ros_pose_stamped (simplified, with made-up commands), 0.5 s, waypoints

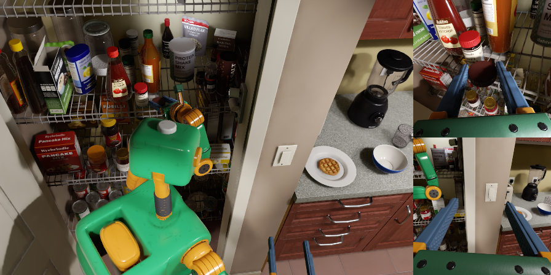R 259 -277 1362, 64 76 -7, 76 -65 -5, 80. L 270 379 1358, 1 93 -38, 100 -4 -7, 46. Camera -189 -448 2213, 43 51 -74, 80 -60 5
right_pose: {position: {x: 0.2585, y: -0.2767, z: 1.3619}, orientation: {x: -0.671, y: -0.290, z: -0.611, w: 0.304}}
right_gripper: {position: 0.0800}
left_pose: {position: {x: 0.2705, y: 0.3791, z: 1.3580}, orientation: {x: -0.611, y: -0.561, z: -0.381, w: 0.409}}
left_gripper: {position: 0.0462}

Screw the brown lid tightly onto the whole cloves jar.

right_pose: {position: {x: 0.2587, y: -0.2760, z: 1.3620}, orientation: {x: -0.671, y: -0.291, z: -0.611, w: 0.303}}
left_pose: {position: {x: 0.1643, y: 0.3384, z: 1.3731}, orientation: {x: -0.419, y: -0.703, z: -0.212, w: 0.534}}
left_gripper: {position: 0.0362}
